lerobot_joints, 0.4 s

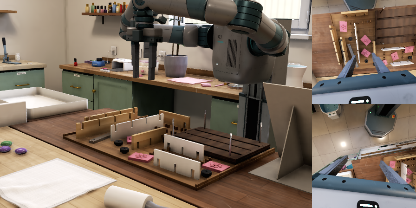R joints 91 46 -60 123 -71 115 -98, 468 -232 273, 0 0 -100, 0 100 0, 128. L joints 105 35 -92 86 -79 97 -106, 665 222 239, 0 1 -100, -39 92 1, 62. Torso joints 706. Base. Camera 1249 1432 425, -46 -87 -21, -89 46 3
{"right_j1.pos": 90.8, "right_j2.pos": 45.5, "right_j3.pos": -59.6, "right_j4.pos": 123.2, "right_j5.pos": -71.5, "right_j6.pos": 115.1, "right_j7.pos": -98.1, "right_grip.pos": 100, "left_j1.pos": 104.6, "left_j2.pos": 35.4, "left_j3.pos": -92.1, "left_j4.pos": 86.5, "left_j5.pos": -79.1, "left_j6.pos": 97.3, "left_j7.pos": -105.6, "left_grip.pos": 48, "t1.pos": 705.5, "forward.pos": 0.0, "left.pos": 0.0, "turn_left.pos": 0.0}

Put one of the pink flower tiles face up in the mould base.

{"right_j1.pos": 90.8, "right_j2.pos": 45.5, "right_j3.pos": -59.7, "right_j4.pos": 123.2, "right_j5.pos": -71.5, "right_j6.pos": 115.1, "right_j7.pos": -98.1, "right_grip.pos": 100, "left_j1.pos": 96.6, "left_j2.pos": 41.3, "left_j3.pos": -96.4, "left_j4.pos": 100.8, "left_j5.pos": -85.6, "left_j6.pos": 86.9, "left_j7.pos": -62.8, "left_grip.pos": 48, "t1.pos": 705.6, "forward.pos": 0.0, "left.pos": 0.0, "turn_left.pos": 0.0}
